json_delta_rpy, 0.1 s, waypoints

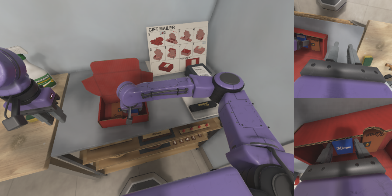R 481 -15 21, 31 -1 -95, 4 100 0, 67. L 378 240 197, 0 0 -100, 0 100 0, 29. Base. Head -12 51. Camera 124 -16 548, 61 -13 -78, -21 -98 0

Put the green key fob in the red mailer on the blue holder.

{"right": {"position": {"x": 0.0, "y": -0.4, "z": 31.8}, "rotation": {"roll": 0.0, "pitch": 0.0, "yaw": -0.1}}, "left": {"position": {"x": 0.4, "y": -0.2, "z": -0.7}}, "head": {"pan": 0.2, "tilt": 0.0}}
